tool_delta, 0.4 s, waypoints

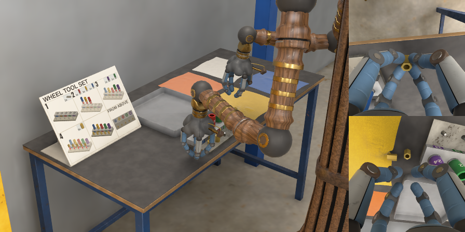R 274 1033 2170, -14 99 8, -94 -11 -32, 30, tips 0 -25 179, 25 0 179, 0 25 178, -25 0 179. L 87 1123 1783, -5 100 5, 1 5 -100, 15, tips 0 18 178, 19 0 178, -1 -17 178, -17 0 178. Base. Camera 1166, 0 47 88, 100 0 0

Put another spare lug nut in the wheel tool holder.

R500500499500500500501t500500500i500500500m500500500r500500500 L508478461500501500485t500493496i490499495m501510495r510501495 B500500500
